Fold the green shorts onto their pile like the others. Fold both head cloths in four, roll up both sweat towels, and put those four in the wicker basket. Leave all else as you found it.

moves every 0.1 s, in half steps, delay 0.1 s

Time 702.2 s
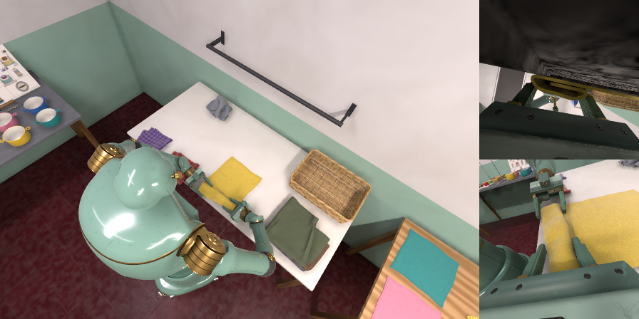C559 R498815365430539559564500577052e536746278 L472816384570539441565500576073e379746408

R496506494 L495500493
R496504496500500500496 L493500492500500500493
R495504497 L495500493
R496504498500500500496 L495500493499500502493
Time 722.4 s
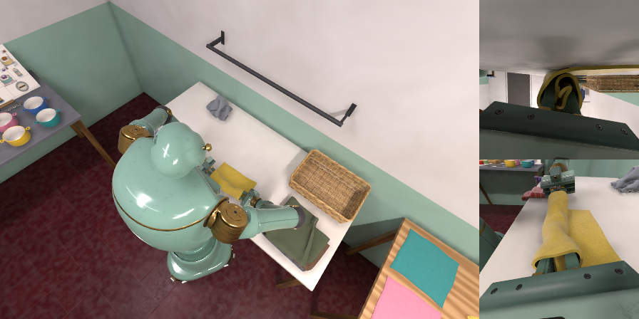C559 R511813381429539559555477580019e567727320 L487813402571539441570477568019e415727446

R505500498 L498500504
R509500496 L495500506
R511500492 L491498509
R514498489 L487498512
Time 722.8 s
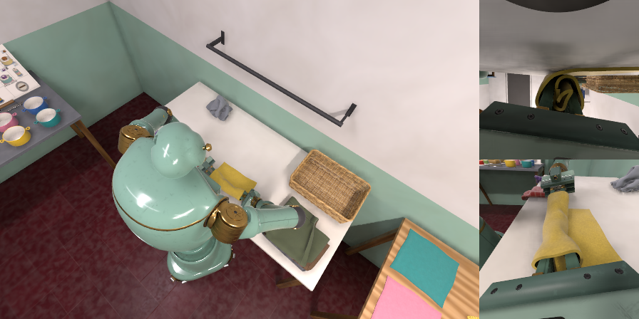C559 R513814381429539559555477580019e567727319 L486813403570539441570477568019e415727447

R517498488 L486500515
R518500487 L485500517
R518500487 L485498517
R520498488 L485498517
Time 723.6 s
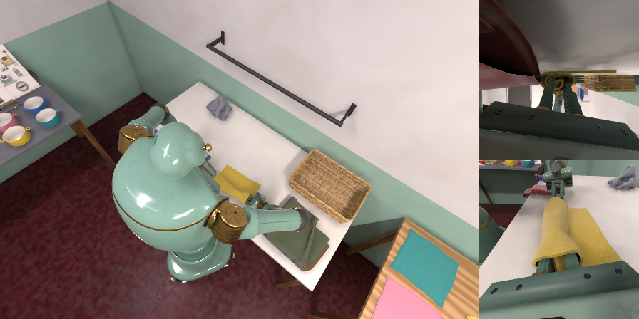C559 R521813376430539559555477580019e569724316 L480812410571539441570477568019e411724448

R518496487 L484496514
R517494488 L484494514
R515492488 L487492513498500499500
R515490488501500503500 L487490513
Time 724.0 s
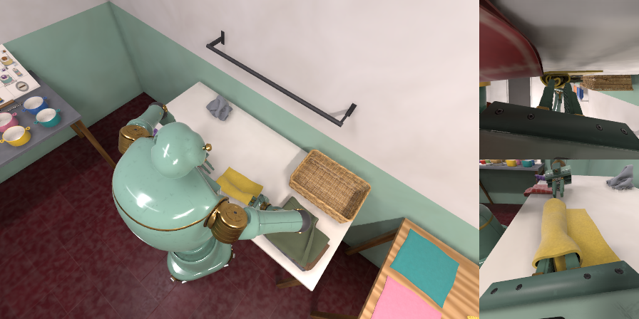C559 R525812373430539559555477580019e570723314 L476811414570539441570478568019e409723449

R515490488 L487490513
R512490490 L488492510499500497500
R508492493 L490492506
R505494494 L491494504
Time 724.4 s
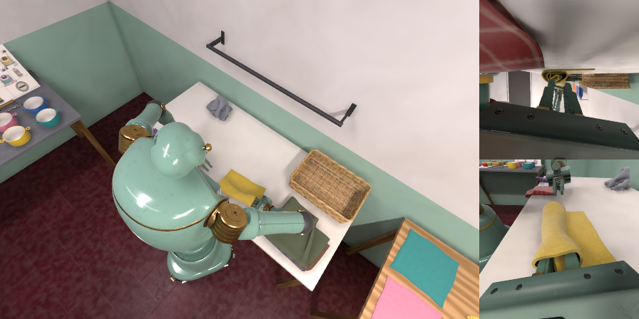C559 R528810371429538559555478580019e572721312 L474809416571538440569477568019e407721450

R504496496502500501500
hold
L500498500
hold
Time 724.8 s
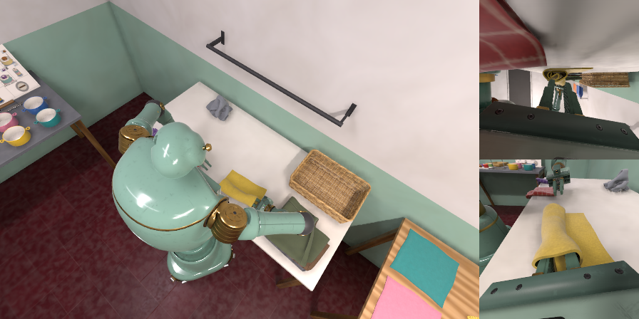C559 R529809370429537560555477580019e572721312 L473809417571537440569477568019e407721450

hold
L504488497498500499503
L508474493497500496507
L516458486495500493500
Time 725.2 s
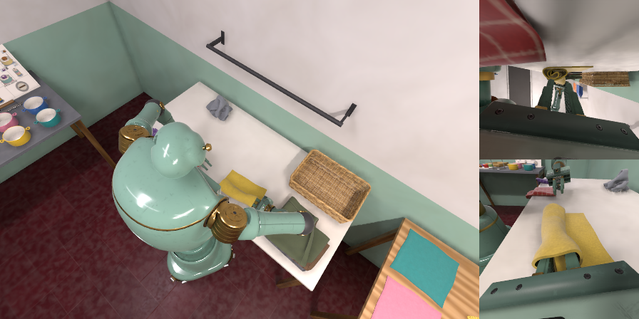C559 R528809370429537560555477580019e572721312 L474806416571536440569477569026e406719451

L523448480493500492506
L529446474491500491500
L532450472492500489506
L538458470494500490500
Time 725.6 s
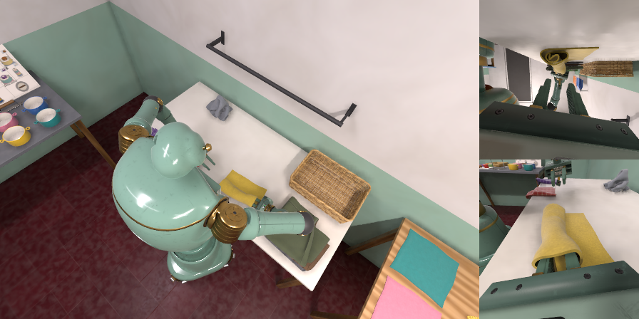C559 R528810370429537560555477580019e572721312 L480795411574528438567477570038e405716452

L539464468493500492500
L531474473495500493500
L522484480496500494503
L510492489505502491500
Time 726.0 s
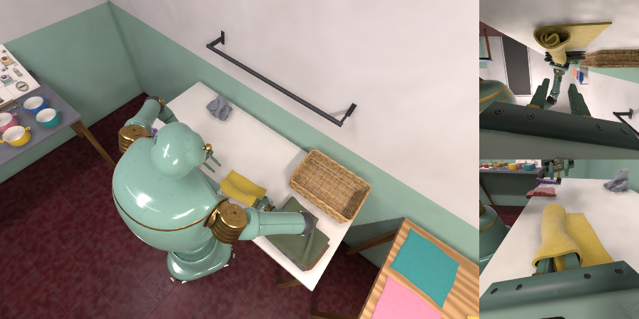C559 R528810370429537560555477580019e572721312 L487789405575521437566476571041e408716452

L502498496517506484503
L500500500535510471500
L500500500553514457503
L498498499566518446500
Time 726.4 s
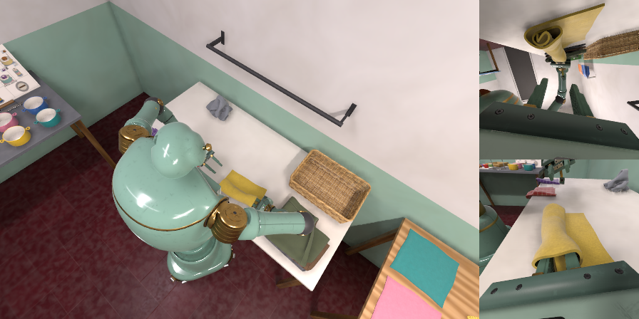C559 R528809370429537560555477580019e572721312 L487789405575521437562445556047e405719451

L498498499575522437503
L500500500578524434500
L499500502578522434504
L498500499577522436500
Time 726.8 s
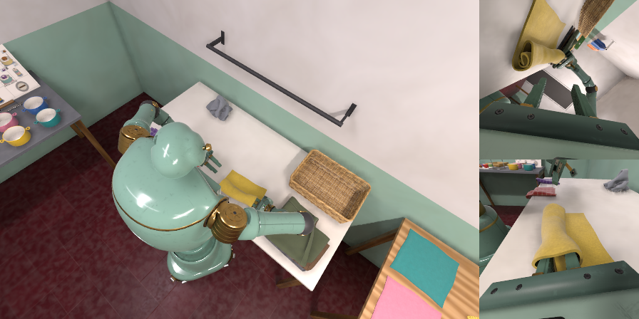C559 R528810370429537560555477580019e572721312 L487789405575520437527404501054e399723449

L498500499577522436503e480514490
L500500500578522434500
L500500500578522434503
L498498499578522434500
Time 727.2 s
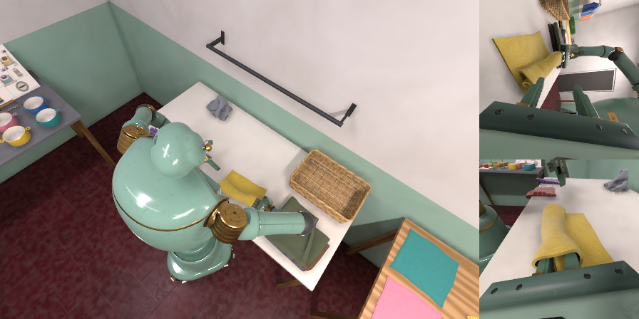C559 R528810370429537560555477580019e572721312 L487789405575521437475420445060e394727446

L498498499578522434504
L501500498577522436500
L500500500577522436503
L500498500578522434500
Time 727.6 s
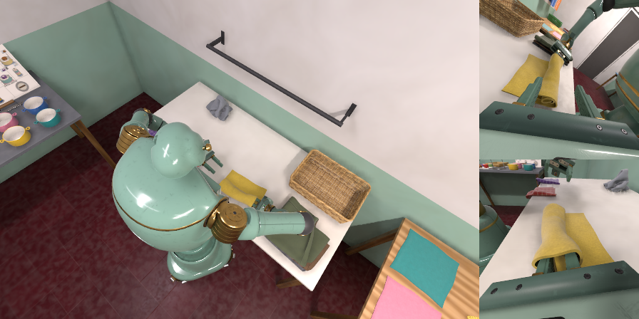C559 R528809370429537560555477580019e572721312 L487789405575521437441476423067e391730443

L498498499578522434503
L498500499578522434500
L500500500578522434504
L501500498578522434500
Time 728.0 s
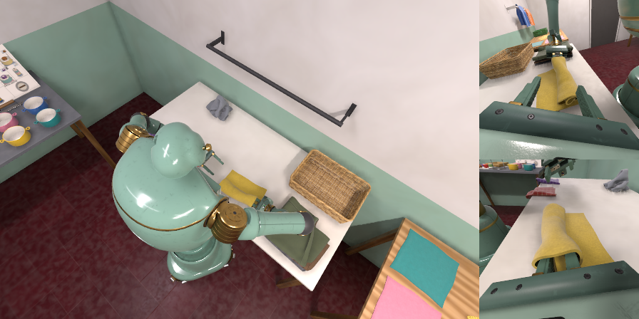C559 R528809370429537560555477580019e572721312 L487789405575521437439561449074e387734439

L501498498578522434503e491512487
L500498500578522434500
L500500500575522435503
L498500499575522435500
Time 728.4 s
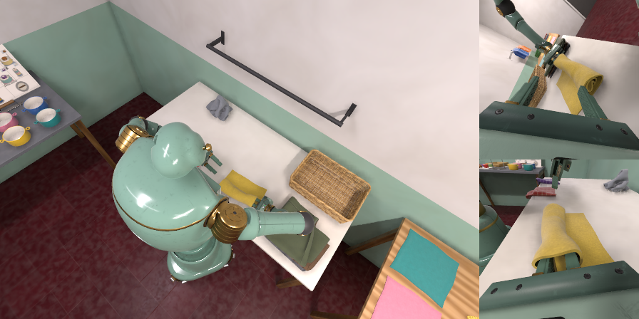C559 R528809370429537560555477580019e572721312 L487789405575521437478597506080e385737435

L499498497578522434504
L501500498578522434500
L500500500578522434503
L500500500578522434500
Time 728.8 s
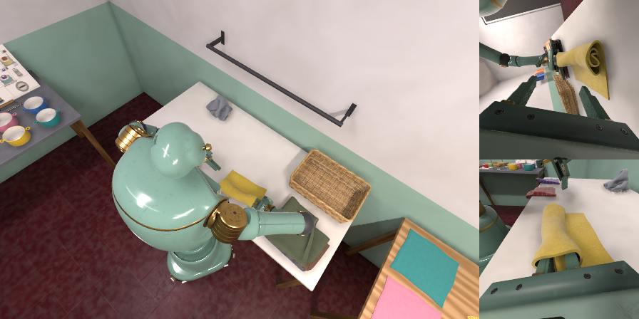C559 R528810370429537560555477580019e572721312 L487789405575521437530574560087e383741431

L501498498575522435500
L501498498568520440500
L500500500558516451503e497506492
L500500500542512465500
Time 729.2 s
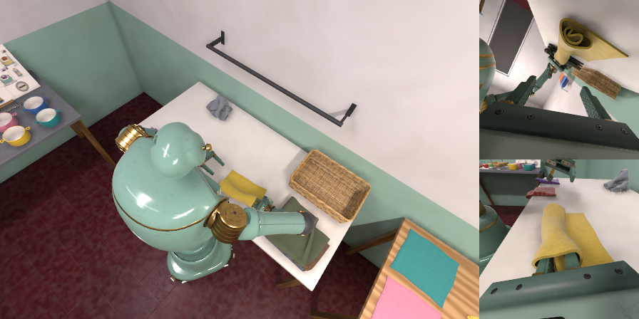C559 R528809370429537560555477580019e572721312 L487789405575521437561515578090e382743428

L498500499524508479500
L498500499510504489500
hold
hold
